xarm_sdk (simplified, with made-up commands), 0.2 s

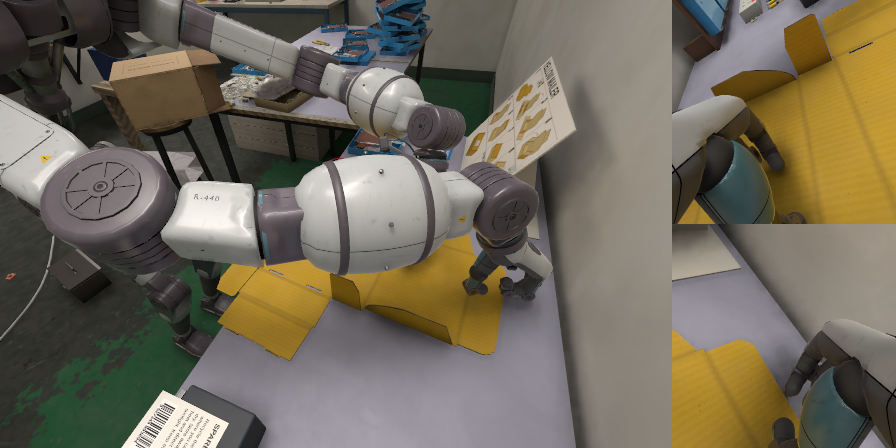R 985 -24 26, -12 -14 -98, 92 36 -17, 15, tips 24 32 133, 26 82 135, 9 54 93. L 814 62 17, -1 8 -100, -17 98 8, 32, tips 23 -20 151, 24 -88 146, 9 -56 78. Base. Camera 845 -413 533, -29 66 -70, 93 36 -5
right.set_servo_cartesian([984.8, -24.0, 26.1, -170.4, 4.8, 112.2])
right.set_gripper_position(109)
right.move_thumb(24.3, 32.5, 133.0)
right.move_index(25.8, 81.7, 134.7)
right.move_middle(8.6, 54.5, 93.2)
left.set_servo_cartesian([813.6, 62.4, 17.4, 175.4, 0.1, -169.9])
left.set_gripper_position(225)
left.move_thumb(22.6, -20.3, 151.1)
left.move_index(23.5, -88.4, 146.3)
left.move_middle(8.8, -56.1, 78.4)
base.move(0.0, 0.0, 0.0)

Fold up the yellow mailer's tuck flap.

right.set_servo_cartesian([989.0, -23.4, 21.7, -170.1, 4.7, 112.2])
right.set_gripper_position(114)
right.move_thumb(24.5, 32.5, 132.8)
right.move_index(25.4, 83.2, 135.0)
right.move_middle(8.6, 54.0, 93.2)
left.set_servo_cartesian([814.6, 65.6, -9.6, 176.4, 0.0, -169.8])
left.set_gripper_position(238)
left.move_thumb(21.9, -20.9, 151.9)
left.move_index(22.2, -93.1, 148.2)
left.move_middle(8.9, -55.2, 79.1)
base.move(0.1, 0.0, 0.0)
